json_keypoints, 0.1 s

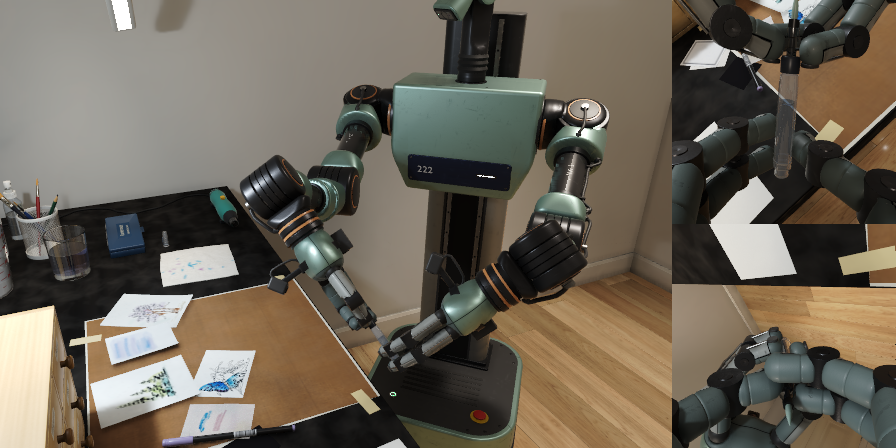R 721 -14 135, 19 68 -71, -75 -36 -55, 0, tips 0 -9 129, 12 -2 127, -12 11 132. L 725 27 106, 28 -72 -63, -94 -8 -33, 5, tips 0 11 146, 12 -11 147, -12 -11 147. Camera 1315 173 568, -85 -33 -41, -37 93 0
{"right": {"points": [698.0, -96.1, 219.5, 728.9, -10.8, 140.3, 713.8, -17.9, 129.2], "thumb": [0.0, -9.2, 129.4], "index": [11.5, -1.6, 126.7], "middle": [-11.5, 11.1, 131.7]}, "left": {"points": [691.2, 113.7, 181.0, 713.4, 25.7, 101.4, 737.2, 27.8, 109.9], "thumb": [0.0, 11.2, 145.6], "index": [11.5, -11.1, 146.5], "middle": [-11.5, -11.4, 147.0]}}

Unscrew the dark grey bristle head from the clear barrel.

{"right": {"points": [699.2, -94.9, 220.4, 728.3, -8.2, 142.0, 716.8, -18.3, 129.1], "thumb": [0.0, 5.0, 118.8], "index": [11.5, -6.7, 123.1], "middle": [-11.5, -7.1, 121.2]}, "left": {"points": [691.1, 113.7, 181.2, 715.8, 25.9, 102.6, 734.6, 27.5, 109.2], "thumb": [0.0, -4.3, 138.5], "index": [11.5, 2.0, 140.8], "middle": [-11.5, 1.7, 141.8]}}
